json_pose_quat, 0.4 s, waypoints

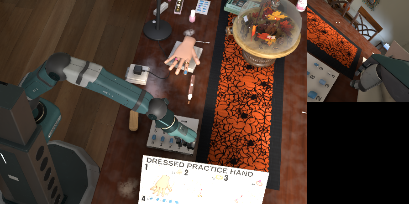R 85 -661 121, 0 -1 -100, 1 -100 1, 8, tips 15 30 125, 16 63 125, 7 44 74. Base. Camera -781 -809 1615, 55 18 -81, 34 -94 2
{"arm": {"position": [0.085, -0.661, 0.121], "rotation": [0.006, 1.000, 0.006, 0.001], "gripper": 0.008, "thumb": [0.015, 0.030, 0.125], "index": [0.016, 0.063, 0.125], "middle": [0.007, 0.044, 0.074]}, "base": [0.000, 0.000, 0.000]}

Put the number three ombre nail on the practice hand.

{"arm": {"position": [0.125, -0.658, 0.111], "rotation": [0.006, 0.999, 0.038, 0.002], "gripper": 0.009, "index": [0.015, 0.064, 0.126], "middle": [0.006, 0.044, 0.074]}}
